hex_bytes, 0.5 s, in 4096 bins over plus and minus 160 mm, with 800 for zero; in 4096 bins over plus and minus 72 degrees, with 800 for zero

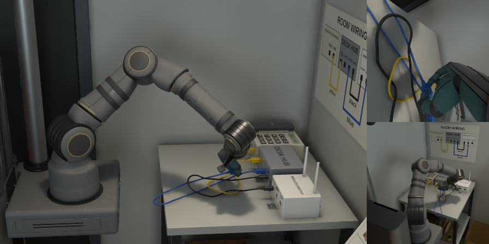R 157 717 1325, 36 91 21, -48 -1 88, 5, tips 15 27 90, 15 50 92, 5 38 52. Base. Camera 767, 1 39 92, 100 -2 0

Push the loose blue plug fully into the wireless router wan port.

7D14478528DA7FD9E8FFF80080080080080C800800800800800800800
